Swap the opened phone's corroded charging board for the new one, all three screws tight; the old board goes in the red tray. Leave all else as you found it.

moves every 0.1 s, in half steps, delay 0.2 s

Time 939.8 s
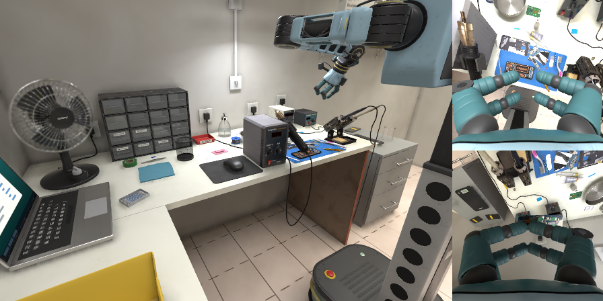C523 R642519554492593535403501477000t519492609i519509609m481507609r481493608e723470536 L601543515472588538579498561020t519518609i519482609m481482609r481518609e546480460

R495510490490480499500 L384428528521540513500
R497510490492480499500 L384428528521540513500
R497510490492480499500 L389430525521538513500
R497506492494486498500 L419448517515528509500
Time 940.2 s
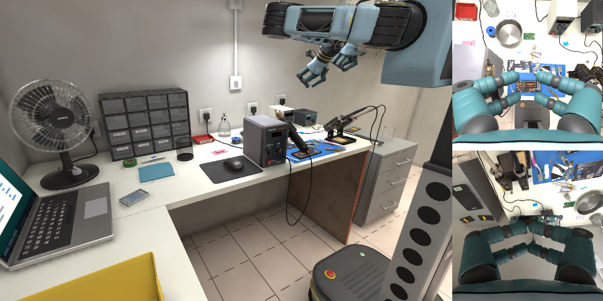C523 R641521553490595530405500468000t519492609i519509609m481507609r481493608e723471536 L586532519476583550589498545020t519518609i519482609m481482609r481518609e538476446

L454470509
hold
R502500500 L496496500502502502500
L500498500
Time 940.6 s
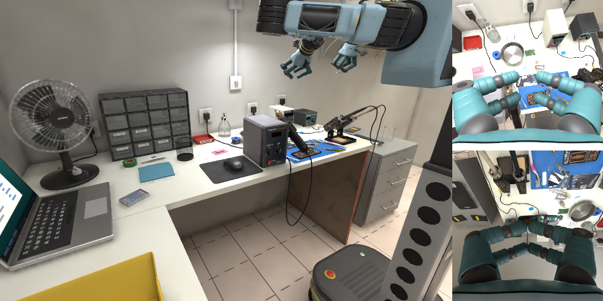C523 R640522552489596525409500460000t519492609i519509609m481507609r481493608e723472536 L571523523482577561596500528020t519518609i519482609m481482609r481518609e532476430

hold
hold
hold
hold
R502500496 L504500498
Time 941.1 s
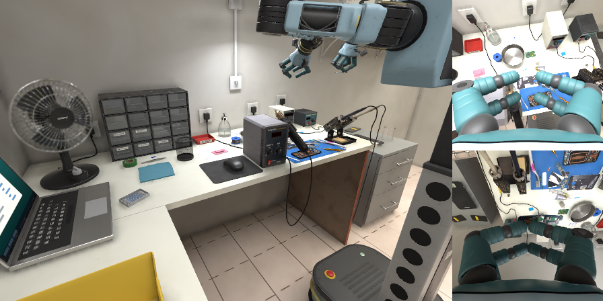C523 R640522552489596525409500460000t519492609i519509609m481507609r481493608e723472536 L571523523482577562596500528020t519518609i519482609m481482609r481518609e532476430

hold
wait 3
R500504498 L502504498
R500516498e498512500 L502516498e500514502
R500534498e498528500 L502534498e500532502
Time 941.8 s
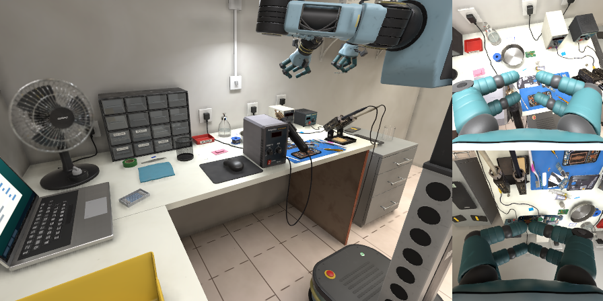C523 R640522552489596525409500460000t519492609i519509609m481507609r481493608e723472536 L571523523482577562596500528020t519518609i519482609m481482609r481518609e532476430

R502552498e498546500 L502552498e500548502
R502560498e500556500 L502560500e500556502
R502562498e500560500 L502562500e500560502
R500556498e498560500 L500556498e500560502
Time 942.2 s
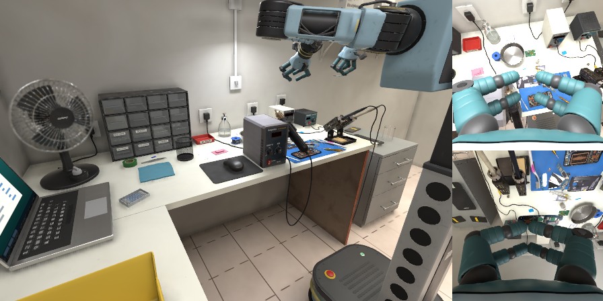C523 R640528552489596525409500460000t519492609i519509609m481507609r481493608e723478536 L571529523482577562596500528020t519518609i519482609m481482609r481518609e532482431

R500540498e498550500 L500540498e500550500
hold
hold
hold
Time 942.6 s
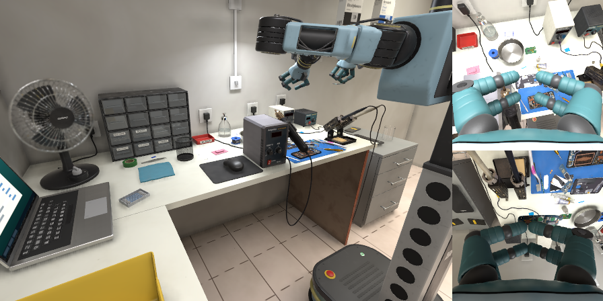C523 R640537552489596525409500460000t519492609i519509609m481507609r481493608e723486536 L571537523482577562596500528020t519518609i519482609m481482609r481518609e532490430

R502500498
hold
hold
L502500498 B501501500
B502505500
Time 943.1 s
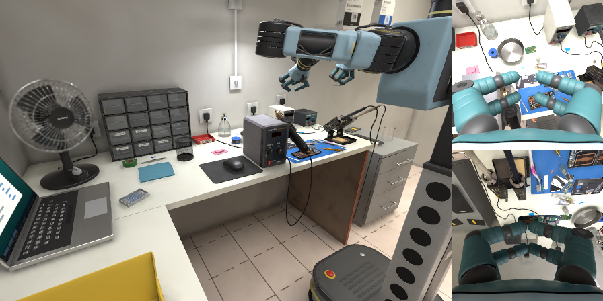C523 R640537552489596525409500460000t519492609i519509609m481507609r481493608e723486536 L571538523482577562596500528020t519518609i519482609m481482609r481518609e532490430

B505512501
B508520501
B511527502
B514533502
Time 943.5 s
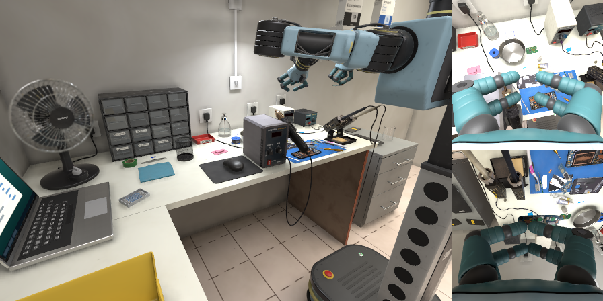C523 R638537552488596525409499459000t519492609i519509609m481507609r481493608e721486536 L569537523482576562596501528020t519518609i519482609m481482609r481518609e530490430

B517539502
B519545502
B521550503
B523555503
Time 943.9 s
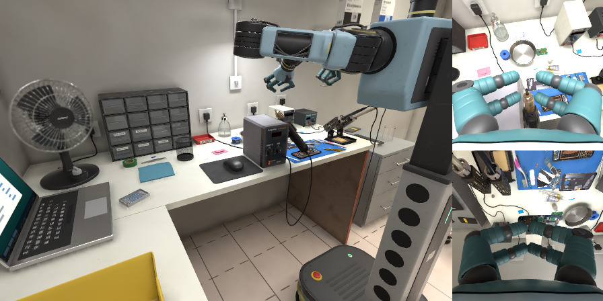C523 R621537550489596525409500459000t519492609i519509609m481507609r481493608e706486535 L552538521482577562596500528020t519518609i519482609m481482609r481518609e516490428

B525559503
B526563504
B527566504
B528568504
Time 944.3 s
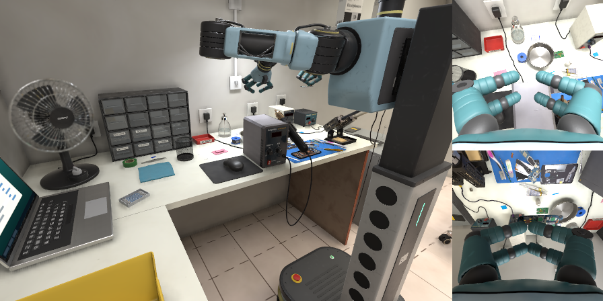C523 R591537547488596525409500458000t519492609i519509609m481507609r481493608e674486532 L522538517481577561596500530020t519518609i519482609m481482609r481518609e485490424

B529569504
B530570504
B530570504
B529569504
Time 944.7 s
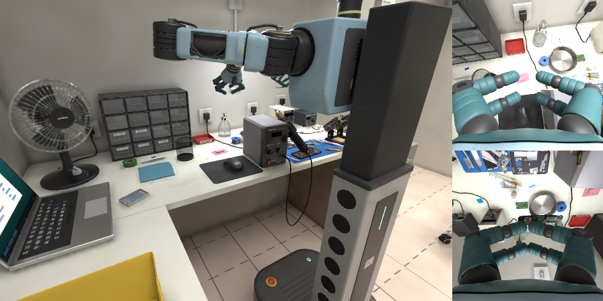C523 R559537543488596525410500457000t519492609i519509609m481507609r481493608e642486529 L490538512480577561595500531020t519518609i519482609m481482609r481518609e454490419

B528567504
B527565503
B526563503
B525559503
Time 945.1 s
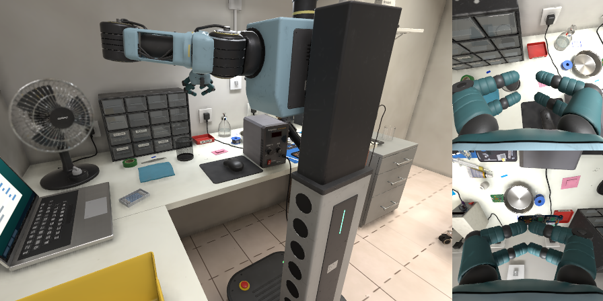C523 R527537539488596525410500456000t519492609i519509609m481507609r481493608e611486526 L459538508480577561595500532020t519518609i519482609m481482609r481518609e424490414

B523555503
B521550503
B519545503
B516539502
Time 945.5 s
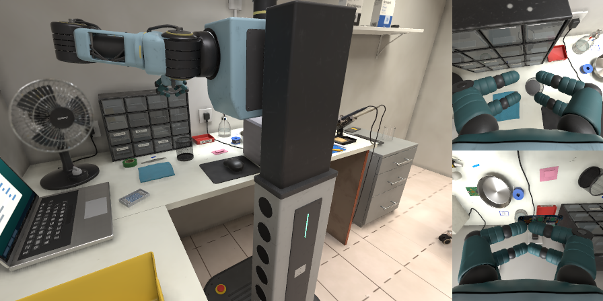C523 R504537536488596525411500455000t519492609i519509609m481507609r481493608e590486524 L436538504479577561595500532020t519518609i519482609m481482609r481518609e404490410

B513532502
B511525501
B508519501
B505512501
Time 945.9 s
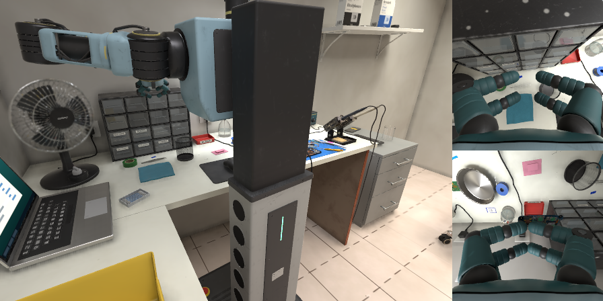C523 R485537533488596525411500455000t519492609i519509609m481507609r481493608e569486522 L418538500479577561594500533020t519518609i519482609m481482609r481518609e384490406

B502505501
hold
hold
hold
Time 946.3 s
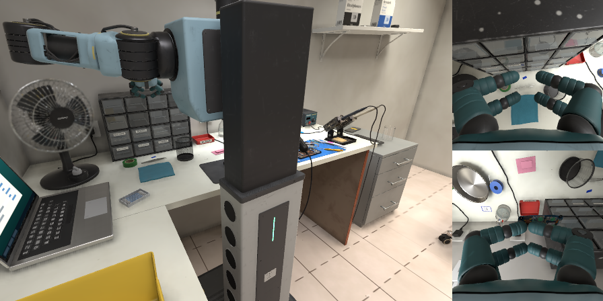C523 R482537533488596524411500455000t519492609i519509609m481507609r481493608e566486521 L414538500479577561594500533020t519518609i519482609m481482609r481518609e381490406

hold
hold
hold
hold
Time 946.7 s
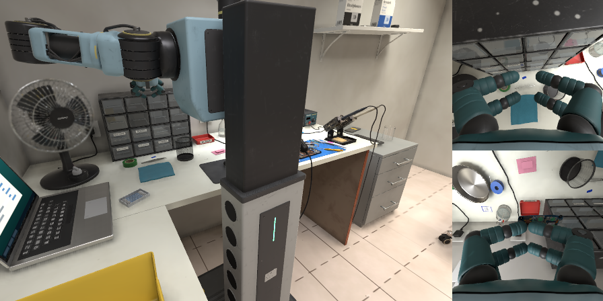C523 R482537533487596524411500455000t519492609i519509609m481507609r481493608e566486521 L415538500479577561594500533020t519518609i519482609m481482609r481518609e381490406

hold
R489528521502500502500
R475556544504500502500
R462582565506500504500
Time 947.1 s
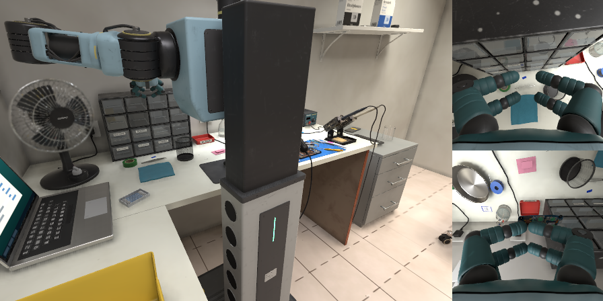C523 R482537533487596524411500455000t519492609i519509609m481507609r481493608e566486521 L415538500479577561594500533020t519518609i519482609m481482609r481518609e381490406

R459590571506500504500t500502499i501496497m500498498r500502499
R459594573508500503500m500497498r500503498
R461594571508500503500t500503499i501495497
R463592571508500505500t500503497i501495496m500496497r500504497e454536507
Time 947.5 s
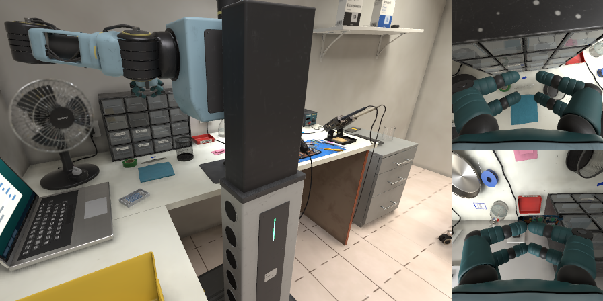C523 R476549543486596526411500455000t519492609i519508609m481506608r481493608e561490523 L415538500479577561594500533020t519518609i519482609m481482609r481518609e381490406

R464592566508500505500t500504497i501494496
R466590562m500496497r500504497
R470588556506500504500
R471588552506500504500
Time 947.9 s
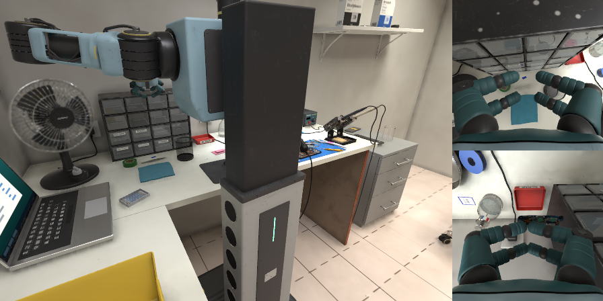C523 R469566555485594530411500455000t519492609i519508609m481506608r481494608e551498525 L415538500479577561594500533020t519518609i519482609m481482609r481518609e381490406

R475586548
R477586544
R477586542504500502500
R477586542
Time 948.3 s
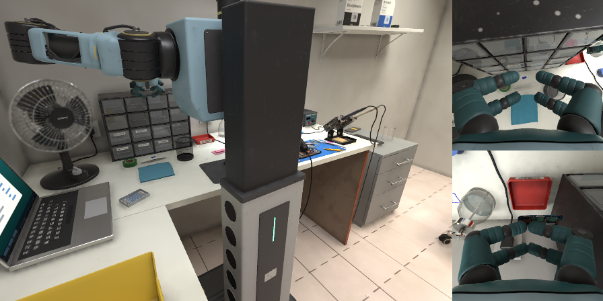C523 R465578563484594531411500455000t519492609i519508609m481506608r481494608e546503524 L415538500479577561594500533020t519518609i519482609m481482609r481518609e381490406

R478582537504500502500
R486558527
R493532514
hold
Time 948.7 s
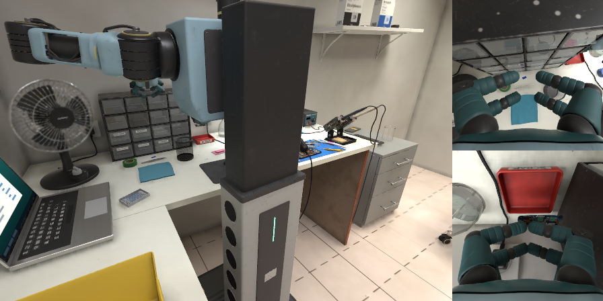C523 R461593570484593532411500455000t519492609i519508609m481506608r481494608e535513522 L415538500479577561594500533020t519518609i519482609m481482609r481518609e381490406

Ri501495496m500497498r500503498
R502500498502500502500t500503498i501497497m500498499r500502499
Rt500502499i501497498m500499500r500501500
Ri501497498
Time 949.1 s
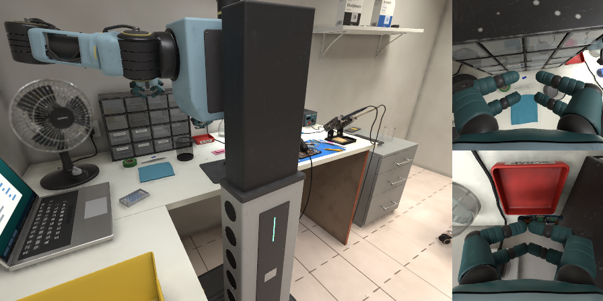C523 R461594571483593533411500455000t519492609i519508609m481506608r481494608e534514521 L415538500479577561594500533020t519518609i519482609m481482609r481518609e381490405

Ri501497498m500499499
R502512498i501497498e488502497
R502538498498500498500
R502560498
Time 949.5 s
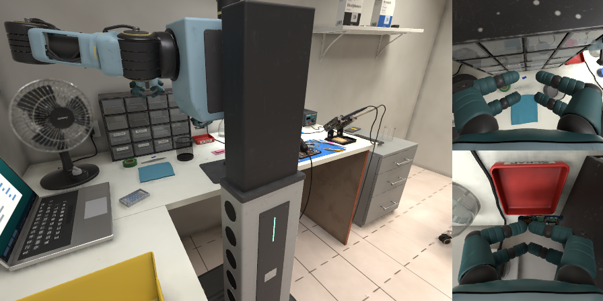C523 R460594571483593534411500455000t519492609i519509609m481507609r481493609e534514521 L415538500479577561594500533020t519518609i519482609m481482609r481518609e381490405

R502570498496500498500
R502564498t500502498m500498498r500502498
R502552498498500498500t500503498i501496497m500497498r500503498
R502540498i501495497
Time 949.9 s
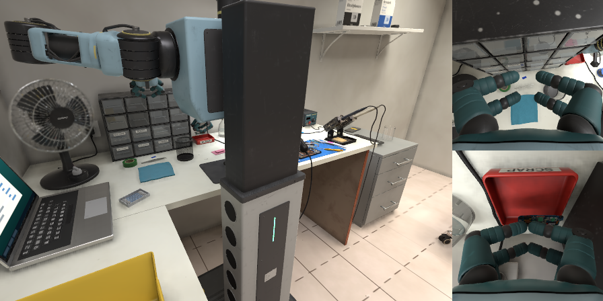C523 R460604571484594532411500455000t519492609i519509609m481507609r481493609e530520518 L415538500479577561594500533020t519518609i519482609m481482609r481518609e381490406

R502530498t500503498m500496498r500503498
R504524498498500500500i501495497m500497498
R502518498t500502499i501497498m500499499r500501499
R502514498i501497498
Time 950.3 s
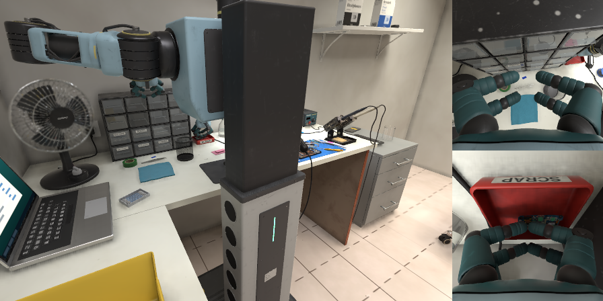C523 R460610571485594531411500455000t519492609i519509609m481506608r481494608e526524516 L415538500479577561594500533020t519518609i519482609m481482609r481518609e381490406

R502510498i501497498
R502508498502500500500i501497498
Rt500502498m500498499r500502499
Rt500503498i501496497
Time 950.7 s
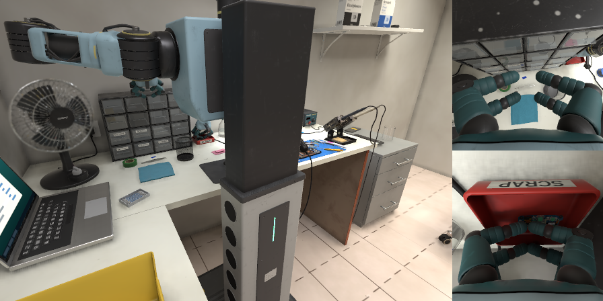C523 R460612571484594530411500455000t519492609i519509609m481506607r481494607e525525515 L415538500479576561594500533020t519518609i519482609m481482609r481518609e381490406

Rm500497499r500503499
R504504498i501495496
Rt500504497i501494496m500496499r500504499
Ri501494496
Rt500503498i500495497m500497499r500503499
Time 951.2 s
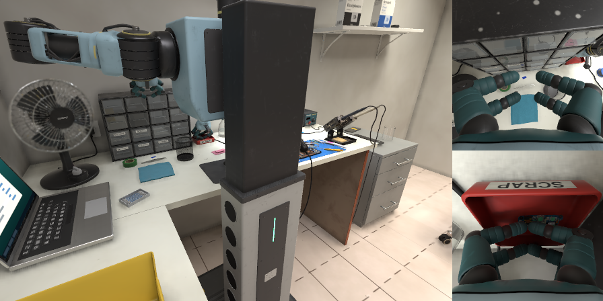C523 R460612571484594531411500455000t519492609i519509609m481506607r481494607e525525514 L415538500479577561594500533020t519518609i519482609m481482609r481518609e381490406

R504502498t500501500i500498499m500499500r500501500
Rt500499500i500501500m500501500r500499500
R504500498t500496500i500503500m500504500r500496500
Rt500494500i500506500m500506500r500494500
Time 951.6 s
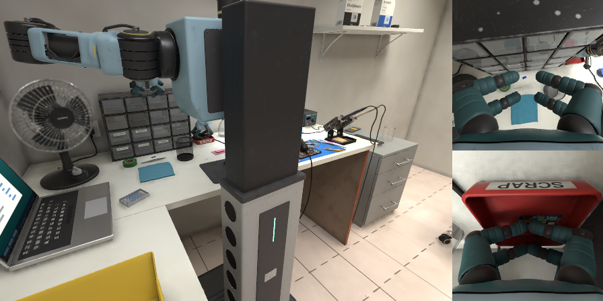C523 R460612571484594531411500455000t519492609i519509609m481506607r481494607e525525514 L415538500479577561594500533020t519518609i519482609m481482609r481518609e381490406

Rt500494500m500507502r500493502
Rm500508503r500493503
Rm500507504r500493504
Rm500507504r500494504
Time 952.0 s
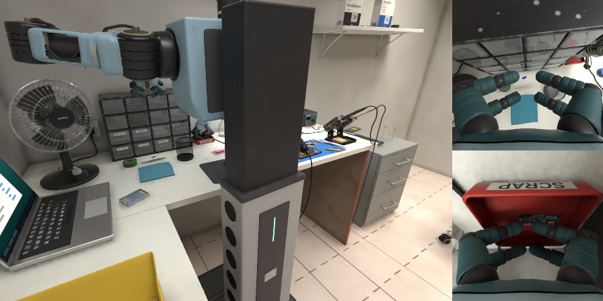C523 R460612571484594531411500455012t519486609i519514610m481511606r481489607e525525515 L415538500479577561594500533020t519518609i519482609m481482609r481518609e381490406

Rr500494504
Rm500505504
R502500498
R502496498r500496503
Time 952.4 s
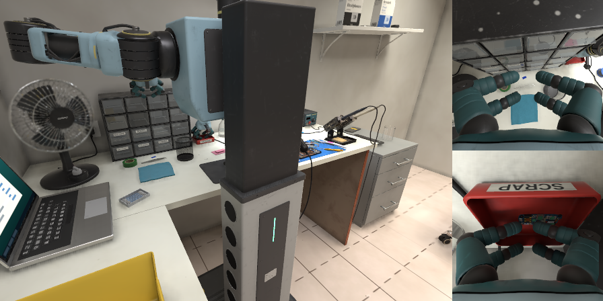C523 R460612571484594531411500455013t519485609i519515610m481515608r481485608e525525515 L415538500479576561594500533020t519518609i519482609m481482609r481518609e381490406

R502484498
R502466498
R502442500500500502500m500501501r500500501
R504420498502500502500m500498499r500503499e534450530
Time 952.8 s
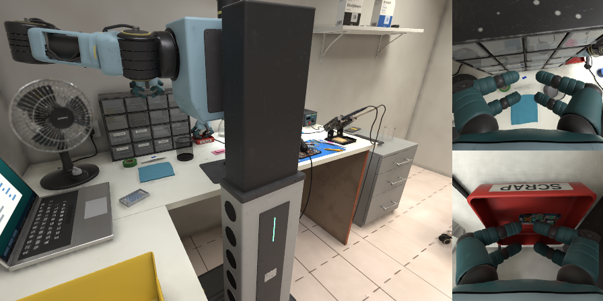C523 R460610571485594531411500455013t519485609i519515610m481518611r481482611e526524516 L415538500479577561594500533020t519518609i519482609m481482609r481518609e381490406

R504406498504500502500m500497498
R504400498504500502500m500497498r500503498
R502414498
R502444498
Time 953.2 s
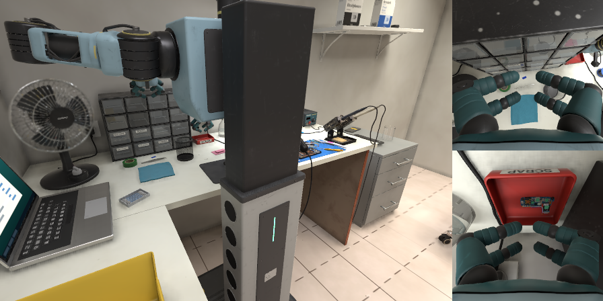C523 R461597571484593533411500455013t519485609i519515610m481516610r481484610e533515520 L415538500479576561594500533020t519518609i519482609m481482609r481518609e381490405

hold
R502490498500500500500
R502496498
hold
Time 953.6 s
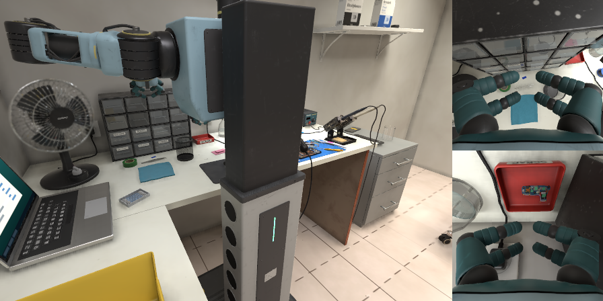C523 R461591571483593533411500455013t519485609i519515610m481515609r481485609e535512522 L415538500479577561594500533020t519518609i519482609m481482609r481518609e381490406

hold
R513466477502500502500
R521432457506498504500
R532404440508498503500e577440517
R538394431508498505500e579440513
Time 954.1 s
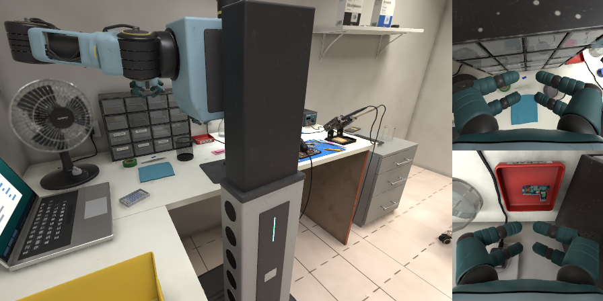C523 R461588569483593534411500455013t519485609i519515610m481515609r481485609e539509523 L415538500479577561594500533020t519518609i519482609m481482609r481518609e381490406

R539396425508498503500e573440507
R541400421508500503500
R543406415508500503500
R544410411508498505500
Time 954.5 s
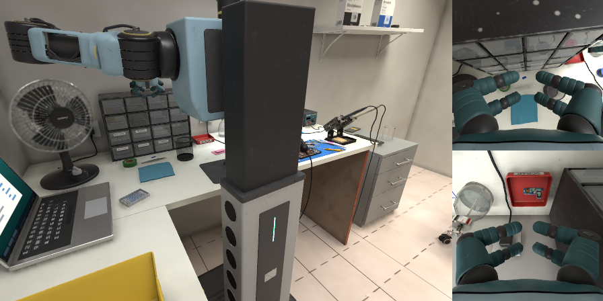C523 R466572559480590539411500454013t519485609i519515610m481515609r481485609e552500525 L415538500479577561594500533020t519518609i519482609m481482609r481518609e381490405

R548414407508498505500
R548418405510498505500
R550420403510498505500
R548420403510498505500
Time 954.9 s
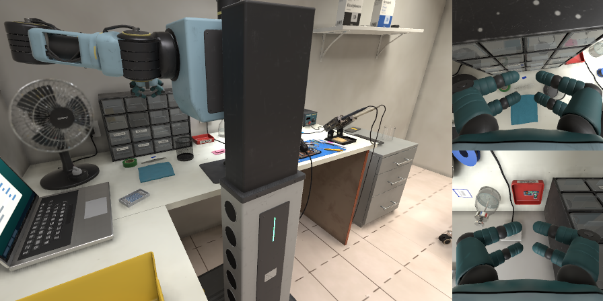C523 R473558545476587543412499453013t519485609i519515610m481515609r481485609e563495523 L415538500479577561594500533020t519518609i519482609m481482609r481518609e381490405

R550420403510498505500e537468484
R546426409510500503500
R536446432
R521470461504500500500
